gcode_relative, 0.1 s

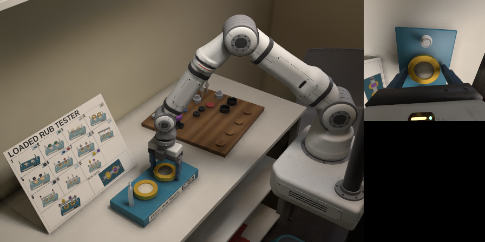R 508 301 67, 1 0 -100, -99 -14 -1, 89. Base. Camera -286 1307 1203, 47 -66 -58, -81 -59 1

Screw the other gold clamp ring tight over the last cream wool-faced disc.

G91 G1 X0.0 Y0.2 Z0.4 A0.0 B0.0 C11.9 S88.7
